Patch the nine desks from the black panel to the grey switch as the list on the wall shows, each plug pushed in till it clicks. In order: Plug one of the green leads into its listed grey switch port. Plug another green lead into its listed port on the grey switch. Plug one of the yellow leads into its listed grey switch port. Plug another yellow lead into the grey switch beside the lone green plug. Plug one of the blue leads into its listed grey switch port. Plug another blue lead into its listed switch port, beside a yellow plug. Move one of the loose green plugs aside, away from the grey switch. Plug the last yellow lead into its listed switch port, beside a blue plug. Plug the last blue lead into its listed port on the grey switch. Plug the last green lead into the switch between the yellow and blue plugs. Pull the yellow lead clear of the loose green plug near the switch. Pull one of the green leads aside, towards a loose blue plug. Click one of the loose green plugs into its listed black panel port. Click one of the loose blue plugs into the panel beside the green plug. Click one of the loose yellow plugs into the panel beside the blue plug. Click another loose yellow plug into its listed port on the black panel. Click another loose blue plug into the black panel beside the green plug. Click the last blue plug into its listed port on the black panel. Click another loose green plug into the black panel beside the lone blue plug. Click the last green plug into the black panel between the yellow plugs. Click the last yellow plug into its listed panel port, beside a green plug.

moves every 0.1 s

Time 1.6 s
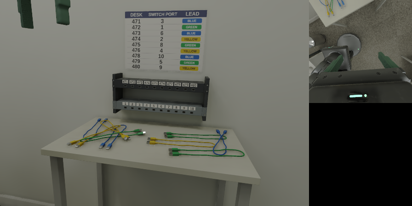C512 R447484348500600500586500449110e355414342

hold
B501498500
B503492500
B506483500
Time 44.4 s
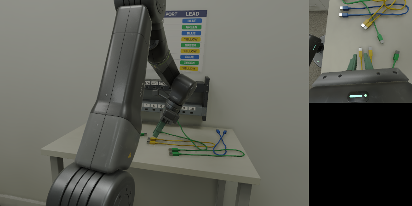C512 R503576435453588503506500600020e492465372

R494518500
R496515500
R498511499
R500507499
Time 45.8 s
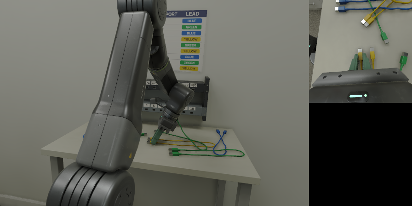C512 R501583436453588503505500600012e493467375

R502481496500508500500
R505474494500514500500
R510469492500522500500
R515469492500530500500
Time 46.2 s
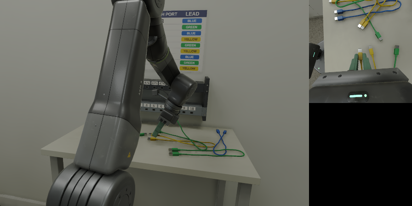C512 R504572434455588513527500596012e491462365

R520475496500535500500
R523482504500537500500
R526488515500538500500
R529490524500539500500
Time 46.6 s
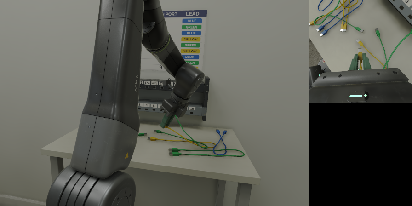C512 R514564435468588535574500568012e488458353

R531488532500539500500
R532486536500539500500
R531487536501537500500
R528489535501533499500
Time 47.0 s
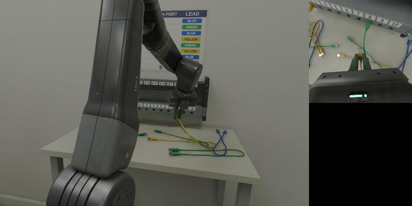C512 R528559450492588547599501516012e488459356

R523494534501527499500
R517500532501520500500
R511506526500512500500
R506508521500506500500
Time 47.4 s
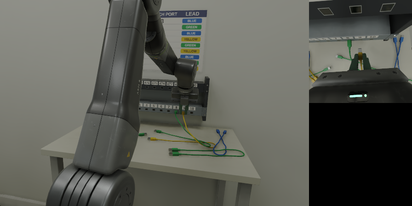C512 R536558464507588547599500484012e490462366

R503506514500503500500
R502504508
hold
hold
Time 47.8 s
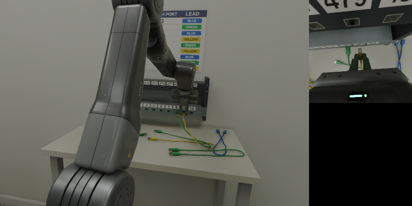C512 R537561469508588547598500482012e491465371

hold
R500500501500501500500
R500501503
R500501504
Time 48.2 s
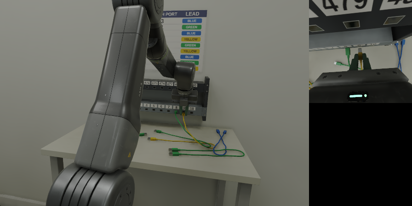C512 R537561470509588547598500481012e491465372

R500500504
R501499504
R501499504
R501500505
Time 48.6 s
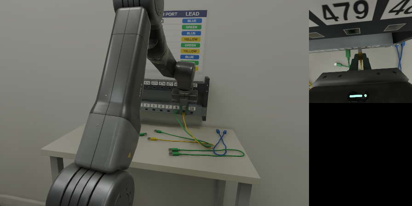C512 R538561471509588546598500481013e491466373

R501500507
R501500508
R501500507
R501500509
